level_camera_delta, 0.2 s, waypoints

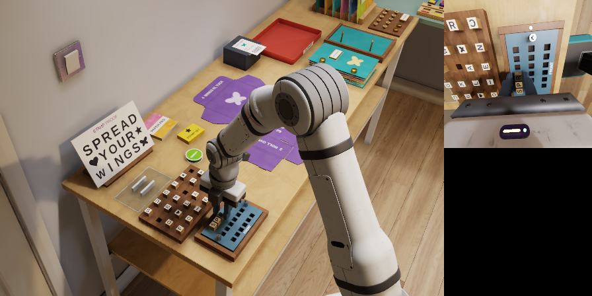R 19 941 765, -1 100 0, 84 0 -54, 23. Base. Camera 993, 1 68 73, 100 -2 0

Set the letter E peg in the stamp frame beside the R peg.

R493482508500500500504 B500500500
